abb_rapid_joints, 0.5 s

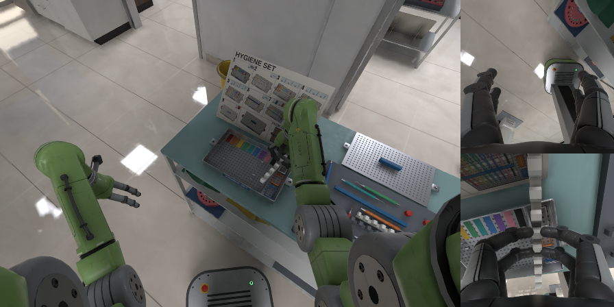R joints 6 -13 67 47 135 127 -91, 506 -246 939, 0 -1 -100, -77 -64 1, 9, tips 18 -12 129, 18 12 130, -18 12 130, -18 -13 130. L joints 25 -36 75 74 60 -148 126, 381 335 987, 0 0 -100, 0 -100 0, 126, tips 18 74 147, 18 -74 147, -18 -74 147, -18 74 147. Torso joints 813. Base. Head -6 57. Camera 102 -7 1646, 54 -5 -84, -10 -100 0
T_ROB_R: MoveAbsJ [6.2,-12.6,66.8,47.2,134.7,126.5,-91.2], vmax, fine, tool0;
T_ROB_R: g_MoveTo 8.7;
T_ROB_R: Set_thumb [18.4,-12.4,129.5];
T_ROB_R: Set_index [18.4,12.3,129.8];
T_ROB_R: Set_middle [-18.4,12.4,129.8];
T_ROB_R: Set_ring [-18.4,-12.6,129.6];
T_ROB_L: MoveAbsJ [24.5,-36.2,74.9,74.0,60.1,-148.0,125.5], vmax, fine, tool0;
T_ROB_L: g_MoveTo 126.1;
T_ROB_L: Set_thumb [18.4,74.0,146.6];
T_ROB_L: Set_index [18.4,-74.1,146.5];
T_ROB_L: Set_middle [-18.4,-74.1,146.5];
T_ROB_L: Set_ring [-18.4,74.1,146.5];
Set_torso [813.1];
Set_base [0.0,0.0,0.0];
Set_head [-5.6,57.3];

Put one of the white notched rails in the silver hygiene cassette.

T_ROB_R: MoveAbsJ [-3.7,-11.1,69.5,41.0,136.7,123.2,-124.1], vmax, fine, tool0;
T_ROB_R: g_MoveTo 0.0;
T_ROB_R: Set_thumb [18.4,1.4,120.4];
T_ROB_R: Set_index [18.4,-9.8,114.7];
T_ROB_R: Set_middle [-18.4,-9.6,113.9];
T_ROB_R: Set_ring [-18.4,9.9,113.3];
Set_base [0.1,0.0,0.0];
